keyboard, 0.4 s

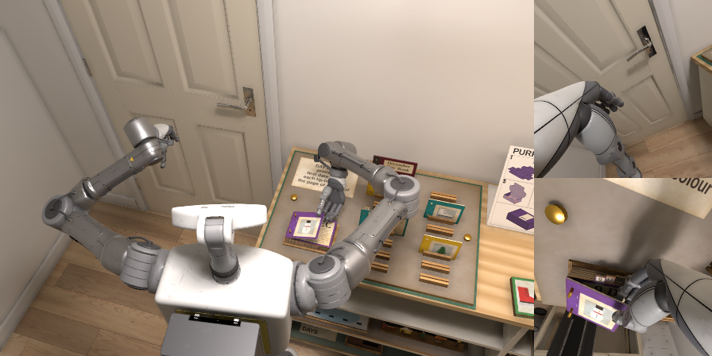R 98 1431 977, -52 16 -84, 32 95 -1, 9, tips 16 37 135, 26 63 135, 7 60 136, -11 56 130. L -412 1233 1128, 0 100 0, -15 0 -99, 104, tips 9 10 133, 25 -112 135, 7 -113 135, -11 -113 131. Base. Camera 1523, -5 78 63, 100 6 0

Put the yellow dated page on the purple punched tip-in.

R> d3 r1 w3 index -1 1 0 middle 0 3 0 ring 0 5 1
